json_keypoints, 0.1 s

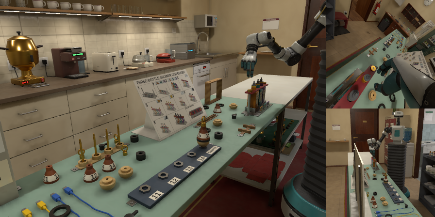R 475 -284 221, 3 3 -100, 76 65 4, 29, tips 15 25 125, 24 69 125, 6 69 126, -10 40 66, -22 39 60. Base. Camera 1457 830 459, -34 -89 -29, -93 37 -3
{"arm": {"points": [471.0, -287.7, 340.9, 456.5, -300.2, 220.0, 493.7, -268.7, 222.1], "thumb": [15.2, 25.0, 124.7], "index": [23.7, 68.7, 125.4], "middle": [6.2, 68.9, 125.8], "ring": [-10.0, 39.9, 65.7], "little": [-21.6, 38.8, 59.5]}, "base": [0.0, 0.0, 0.000]}

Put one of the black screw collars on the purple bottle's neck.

{"arm": {"points": [487.0, -317.4, 336.9, 472.5, -329.6, 215.9, 509.7, -298.2, 218.1], "thumb": [15.3, 24.3, 124.7], "index": [23.6, 68.6, 125.5], "ring": [-10.0, 40.0, 65.9], "little": [-20.9, 38.7, 59.2]}}
